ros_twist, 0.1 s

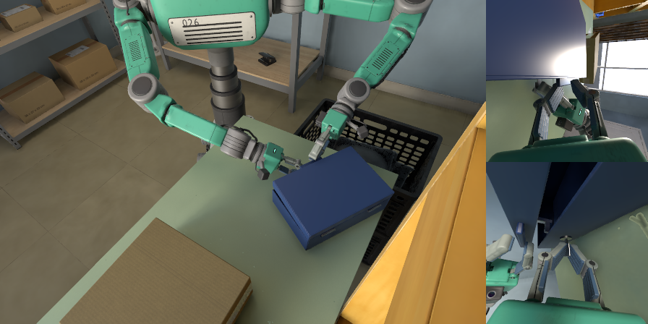R 580 275 26, 25 89 -38, -8 -37 -93, 4. L 579 298 95, 72 -57 -39, 38 -15 91, 16. Base. Camera 1100 160 686, -65 -7 -75, -1 100 -9

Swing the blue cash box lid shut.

right_twist: {linear: {x: 0.000, y: 0.000, z: 0.000}, angular: {x: 0.00, y: 0.00, z: 0.00}}
right_gripper: {position: 0.000}
left_twist: {linear: {x: -0.006, y: -0.003, z: -0.041}, angular: {x: 0.14, y: -0.15, z: 0.01}}
left_gripper: {position: 0.016}
cmd_vel: {linear: {x: 0.000, y: 0.000}, angular: {z: 0.00}}
